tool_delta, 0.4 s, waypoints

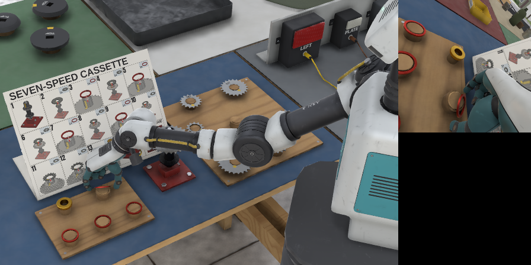R -220 1274 1265, -2 100 0, -99 -2 -15, 37, tips 15 11 125, 15 83 125, 6 43 74, -10 40 66, -21 39 60. Base. Camera 1296, 2 65 76, 100 -3 0

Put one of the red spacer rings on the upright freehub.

R500499500500500500489t500509500i500491500m500500500r500500500l501500499 B500500500
